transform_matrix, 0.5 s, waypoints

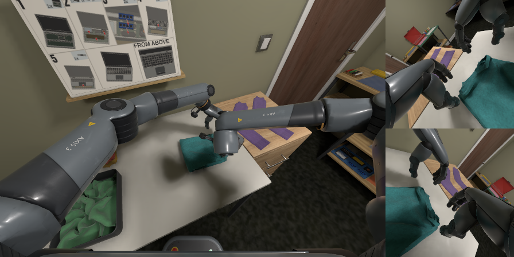R 487 -159 93, 5 -3 -100, 78 -62 6, 52, tips 17 13 123, 27 80 124, 6 81 125, -16 81 121. L 625 -114 85, 1 -2 -100, 7 100 -2, 52, tips 17 -12 124, 27 -81 125, 6 -81 124, -16 -81 121. Base. Head 0 49. Camera 129 0 639, 66 0 -75, 0 -100 0
right matrix: 0.624 0.780 0.054 0.487 0.782 -0.623 -0.028 -0.159 0.012 0.059 -0.998 0.093; gripper: 0.052; thumb: 0.017 0.013 0.123; index: 0.027 0.080 0.124; middle: 0.006 0.081 0.125; ring: -0.016 0.081 0.121
left matrix: -0.998 0.066 0.008 0.625 0.066 0.998 -0.023 -0.114 -0.009 -0.022 -1.000 0.085; gripper: 0.052; thumb: 0.017 -0.012 0.124; index: 0.027 -0.081 0.125; middle: 0.006 -0.081 0.124; ring: -0.016 -0.081 0.121
base: 0.000 0.000 0.000
head: 0.000 0.849

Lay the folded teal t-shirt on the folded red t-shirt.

right matrix: 0.780 0.626 0.006 0.491 0.626 -0.780 0.005 -0.155 0.008 -0.001 -1.000 0.071; thumb: 0.017 0.012 0.123; middle: 0.006 0.080 0.125; ring: -0.016 0.080 0.121
left matrix: -0.996 0.092 0.006 0.620 0.091 0.996 -0.005 -0.118 -0.007 -0.005 -1.000 0.066; middle: 0.006 -0.080 0.124; ring: -0.016 -0.080 0.121
